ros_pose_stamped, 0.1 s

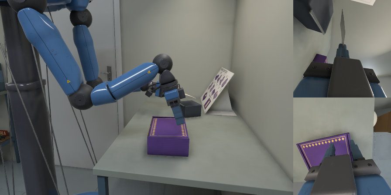R 592 -137 144, 32 -3 -95, -5 -100 1, 50. L 595 306 154, 89 -45 -10, 13 5 99, 0. Base. Camera 528 -884 412, -9 97 -24, 100 9 0
right_pose: {position: {x: 0.5917, y: -0.1375, z: 0.1439}, orientation: {x: 0.986, y: -0.025, z: 0.162, w: 0.011}}
right_gripper: {position: 0.0501}
left_pose: {position: {x: 0.5951, y: 0.3061, z: 0.1536}, orientation: {x: 0.609, y: 0.421, z: 0.323, w: 0.590}}
left_gripper: {position: 0.0001}
base: {forward: 0.0000, left: 0.0000, turn_left: 0.000}

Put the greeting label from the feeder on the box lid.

right_pose: {position: {x: 0.5913, y: -0.1405, z: 0.1493}, orientation: {x: 0.982, y: -0.012, z: 0.189, w: 0.006}}
right_gripper: {position: 0.0251}
left_pose: {position: {x: 0.5816, y: 0.2570, z: 0.1552}, orientation: {x: 0.619, y: 0.406, z: 0.309, w: 0.597}}
base: {forward: -0.0001, left: 0.0000, turn_left: 0.000}
